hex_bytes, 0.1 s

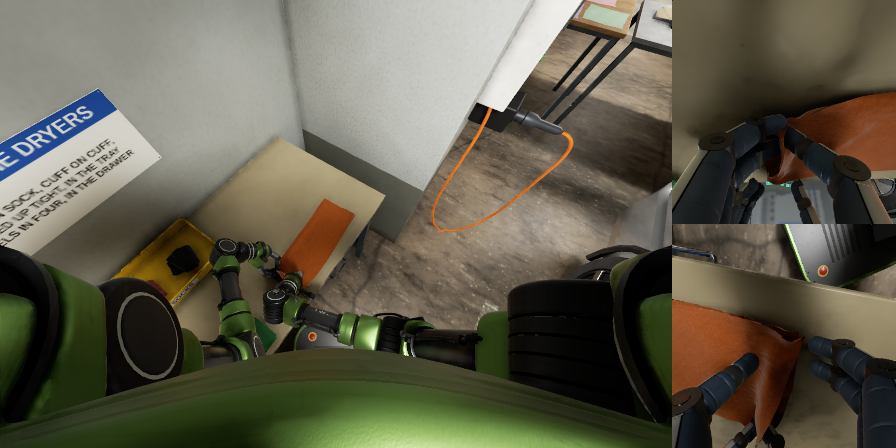R -150 926 197, -3 99 11, -33 10 -94, 44, tips 0 -31 146, 12 30 146, -12 30 147. L -237 933 274, 32 92 -21, 65 -6 76, 0, tips 0 5 145, 12 -6 147, -12 -6 145. Base. Head 0 63. Camera 1784, 0 89 45, 100 0 0

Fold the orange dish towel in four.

7F97F88297C682783BA5D800800800800800800800800800800800800800800800FFF800800800800800800800800800800800800800800
